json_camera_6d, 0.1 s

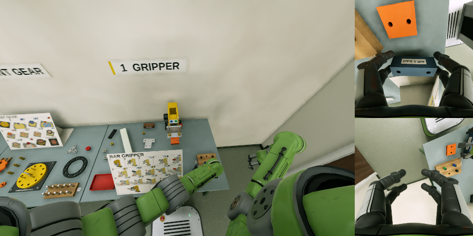R 430 260 648, 0 66 75, -96 -20 18, 32, tips 18 -24 147, 18 24 147, -18 24 147, -18 -24 146. L 134 413 833, -25 59 77, -22 74 -64, 82, tips 18 49 147, 18 -49 146, -18 -56 146, -18 55 146. Base. Camera 1681, 0 -66 -76
{"right": {"position": [0.430, 0.260, 0.648], "rotation": [-0.266, 0.726, -0.634, -0.964, -0.199, 0.176], "gripper": 0.032, "thumb": [0.018, -0.024, 0.147], "index": [0.018, 0.024, 0.147], "middle": [-0.018, 0.024, 0.147], "ring": [-0.018, -0.024, 0.146]}, "left": {"position": [0.134, 0.413, 0.833], "rotation": [0.942, 0.331, 0.055, -0.222, 0.738, -0.637], "gripper": 0.082, "thumb": [0.018, 0.049, 0.147], "index": [0.018, -0.049, 0.146], "middle": [-0.018, -0.056, 0.146], "ring": [-0.018, 0.055, 0.146]}, "base": [0.000, 0.000, 0.000]}

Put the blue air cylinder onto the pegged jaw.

{"right": {"position": [0.430, 0.260, 0.648], "rotation": [-0.266, 0.727, -0.633, -0.964, -0.197, 0.178], "gripper": 0.032, "thumb": [0.018, -0.024, 0.147], "index": [0.018, 0.024, 0.147], "middle": [-0.018, 0.024, 0.146], "ring": [-0.018, -0.024, 0.146]}, "left": {"position": [0.134, 0.404, 0.822], "rotation": [0.941, 0.333, 0.058, -0.222, 0.737, -0.638], "gripper": 0.082, "thumb": [0.018, 0.049, 0.147], "index": [0.018, -0.049, 0.146], "middle": [-0.018, -0.033, 0.146], "ring": [-0.018, 0.031, 0.146]}, "base": [0.000, 0.000, 0.000]}
